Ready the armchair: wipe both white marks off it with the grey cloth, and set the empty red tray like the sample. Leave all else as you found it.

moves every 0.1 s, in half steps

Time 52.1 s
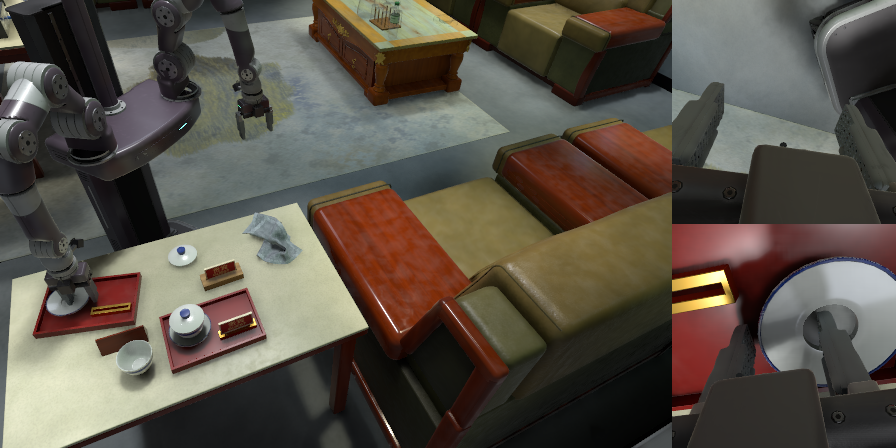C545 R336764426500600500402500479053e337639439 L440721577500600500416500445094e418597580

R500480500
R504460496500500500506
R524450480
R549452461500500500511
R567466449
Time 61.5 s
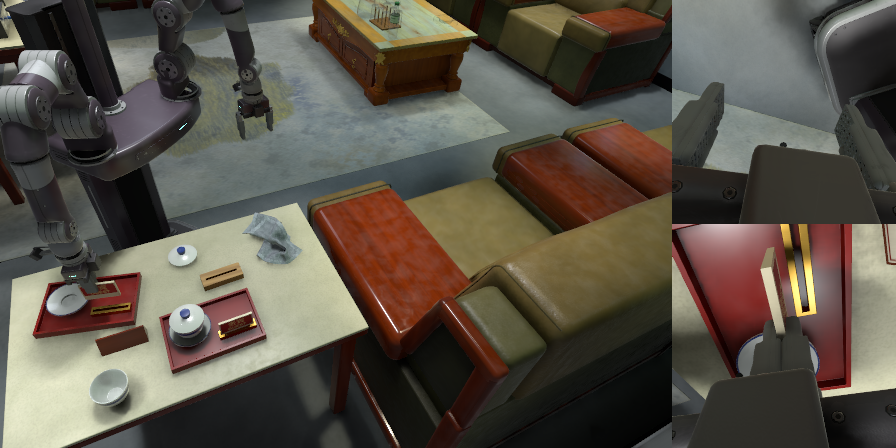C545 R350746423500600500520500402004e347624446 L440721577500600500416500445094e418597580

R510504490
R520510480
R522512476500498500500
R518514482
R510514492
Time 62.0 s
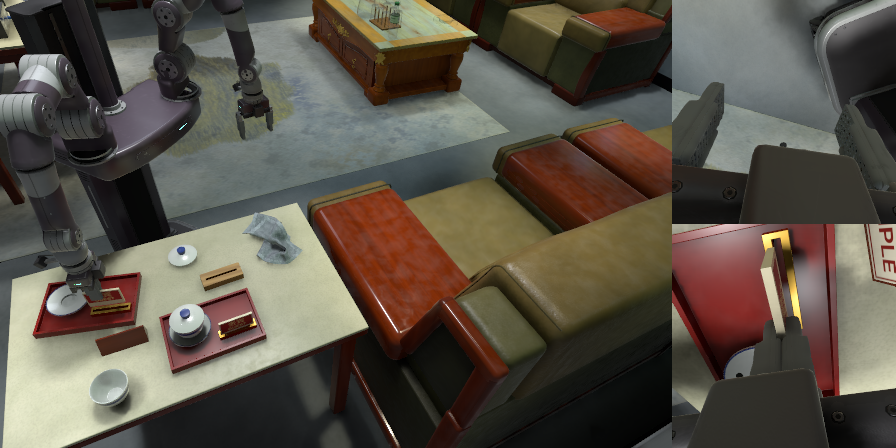C545 R354749419500600500521500402004e350627443 L440721577500600500416500445094e418597580

R502512498
R498512502
R498512500
R500512500
R500510502
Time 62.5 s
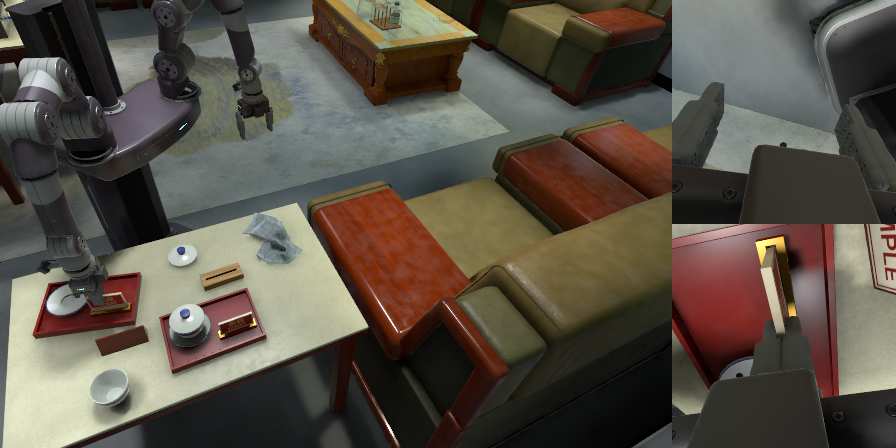C545 R354753418500600500521500402004e350630441 L440721577500600500416500445094e418597580

R500506502
hold
hold
hold
R498504502
R498510502
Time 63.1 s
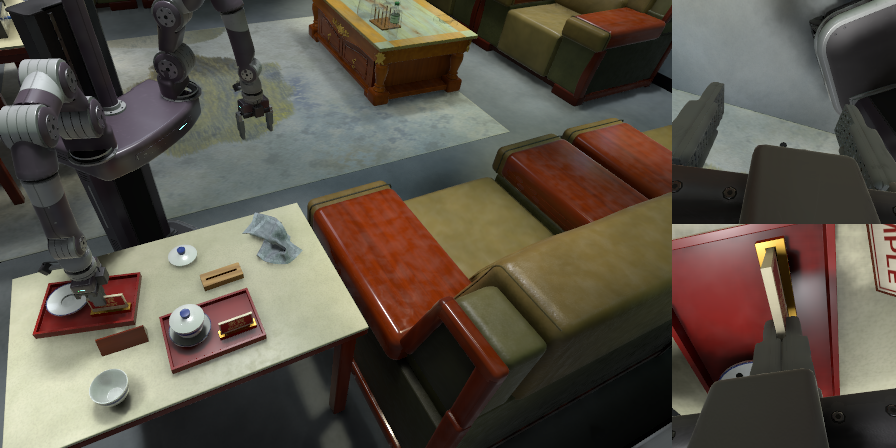C545 R354754418500600500521500402004e350632441 L440721577500600500416500445094e418597580

R500512502
R500508502
hold
hold
hold
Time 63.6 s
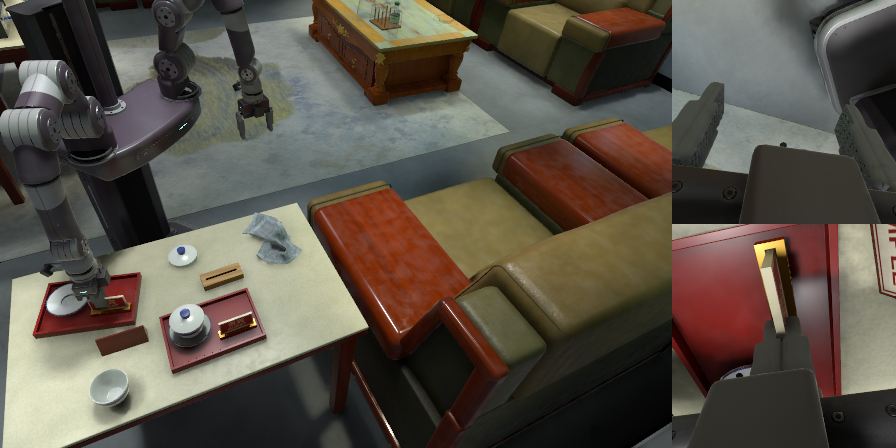C545 R354756418500600499521499402004e351633440 L440721577500600500416500445094e418597580

R500500502502500500525
hold
R500498502
hold
hold
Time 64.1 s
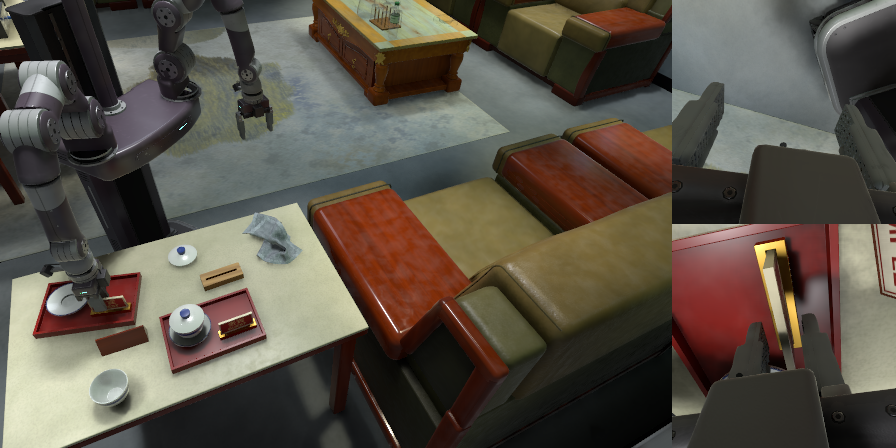C545 R355756418500600500521500402029e351633440 L440721577500600500416500445094e418597580

hold
hold
hold
hold
R498474500
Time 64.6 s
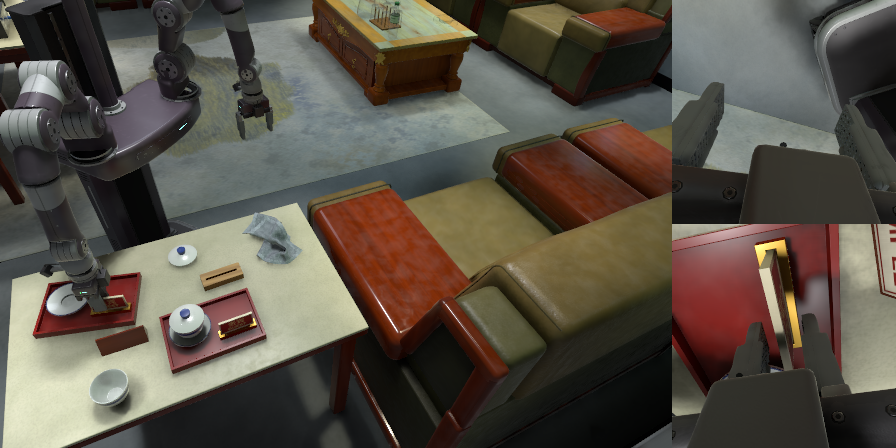C545 R355756419500600500521500402029e351633440 L440721577500600500416500445094e418597580

R500448500
R500440500
R500450502
R498470502
hold
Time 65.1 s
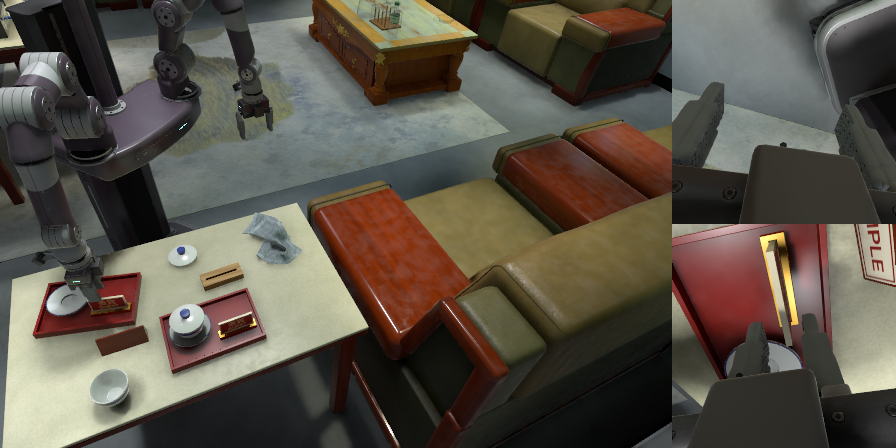C545 R354744419500600500521500402029e350623445 L440721577500600500416500445094e418597580

R500498500
hold
hold
hold
hold
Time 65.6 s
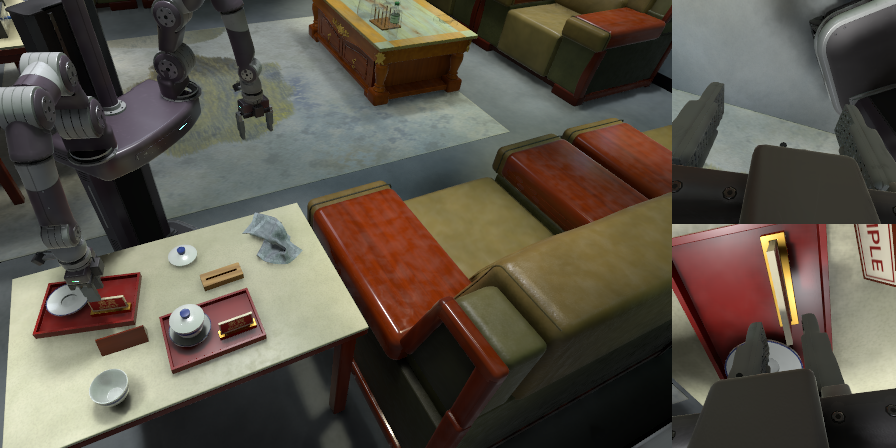C545 R355744419500600500521500402029e350623445 L440721577500600500416500445094e418597580

B502492499
B505478499
B507465498
B507462498
B506471498
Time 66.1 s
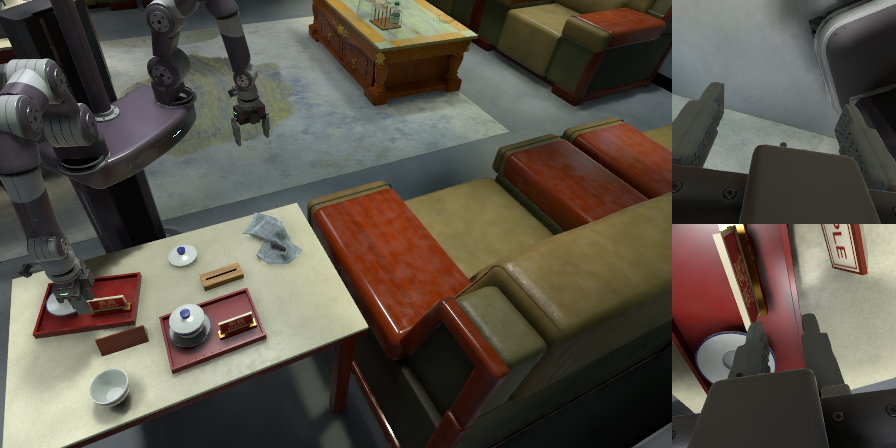C545 R351744406500600500520500402029e347623433 L438721565500600500416500446094e416597568

B503486499
R502492510498500500500
hold
hold
hold
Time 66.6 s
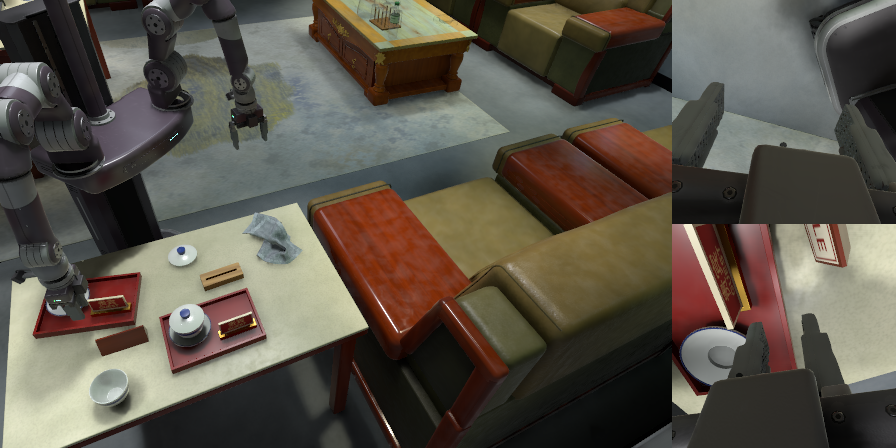C545 R350744404500600500520500402029e346623430 L437721562500600499416500446094e415597564

hold
hold
hold
hold
hold
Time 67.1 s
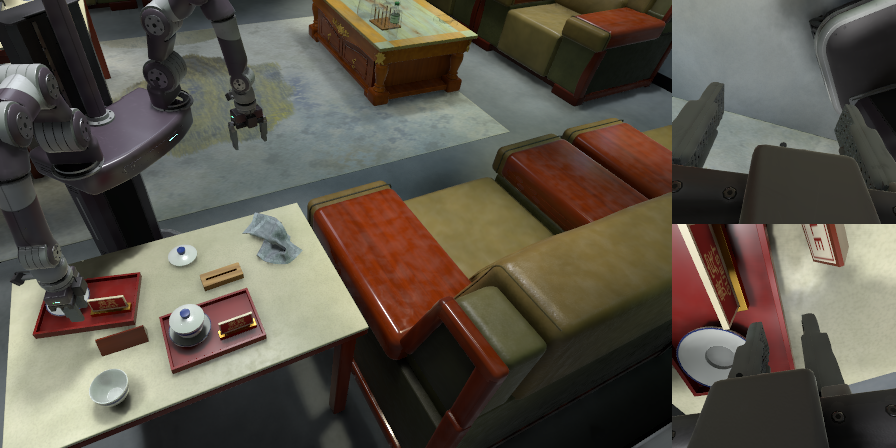C545 R350744403500600500520500402029e345623430 L437721561500600500416500446094e415597564

hold
R502498496500500500511
R516500472
R533502445500500500526
R545506423
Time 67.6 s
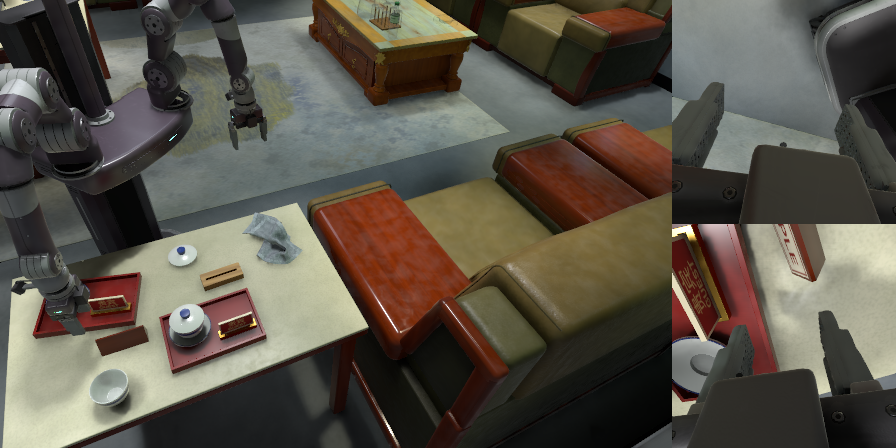C545 R355745395500600500520500402055e348626427 L437721561500600500416500446094e415597564

R553506411500500500515
R555506407
R558504405498500498515
R555506407
R553504409498500498508
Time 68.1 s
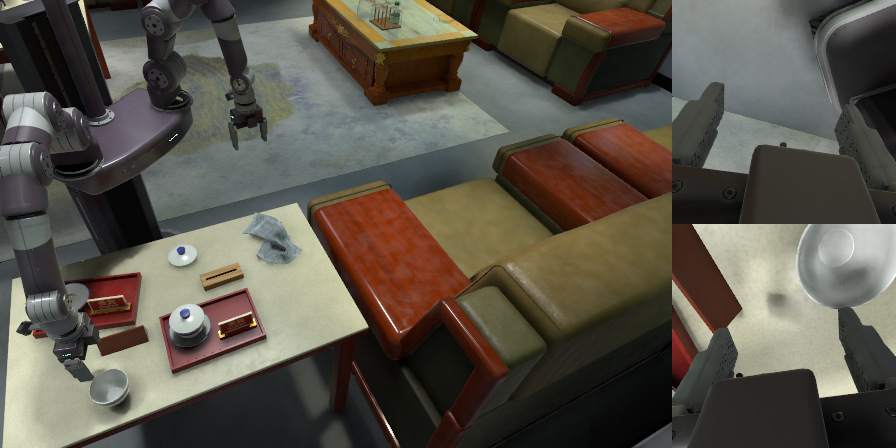C545 R369747371500600501520501402094e355638418 L437721561500600500416500446094e415597564

R545504423
R535502443
R519500468
hold
R500496500498500500500
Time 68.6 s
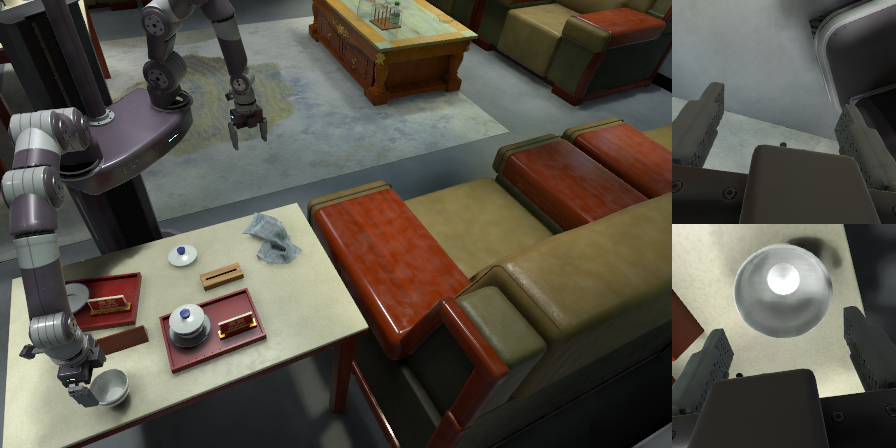C545 R375747360500600501520501402093e359649413 L437721561500600500416500446094e415597564

hold
hold
R514506504
R528514504
R528518504
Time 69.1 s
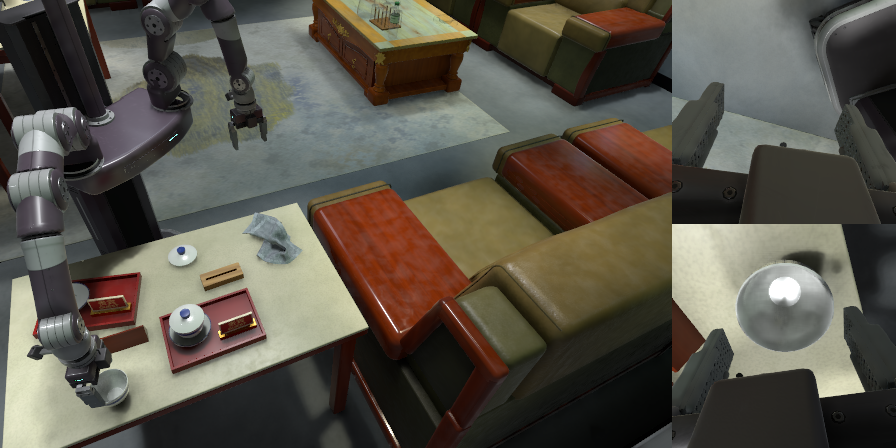C545 R379749361500600500520500402093e360650413 L437721561500600500416500446094e415597564

R518520502
R506530504
R500538502
R500530502
R500516502
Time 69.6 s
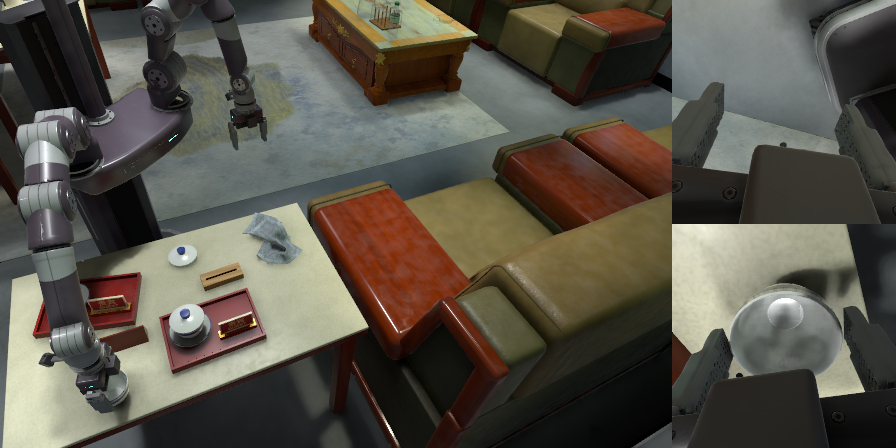C545 R381757361500600501520501402093e362658412 L437721561500600500416500446094e415597564

R500504502
R500498502498500500500
hold
R500498502500500500460
R498498502500500500460
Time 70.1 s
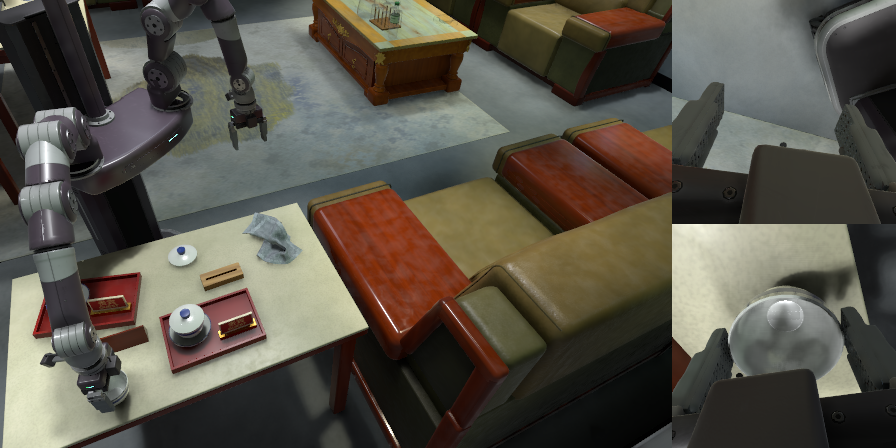C545 R381758361500600500520500402082e362658413 L437721561500600500416500446094e415597564

R498498500500500500460
R498496500500500500490
R500496502500500500490
R500496502498500500490
hold
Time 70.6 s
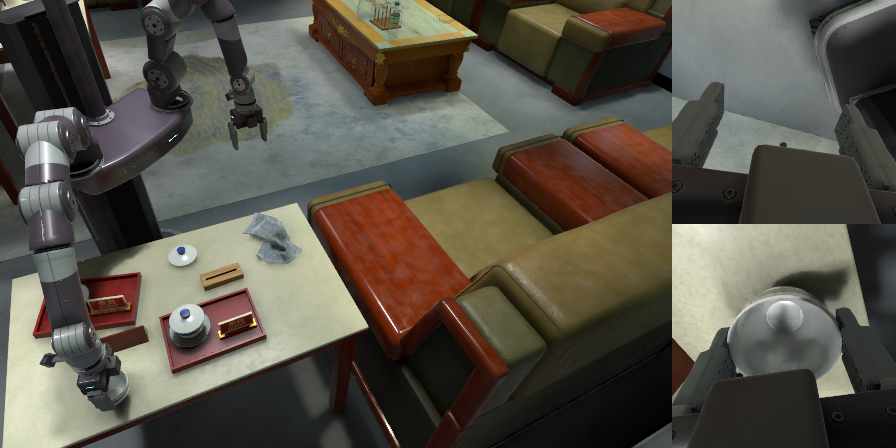C545 R381758361500600500520500402082e362658413 L437721561500600500416500446094e415597564

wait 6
R500496504
hold
R500496502
hold
hold
R498492502
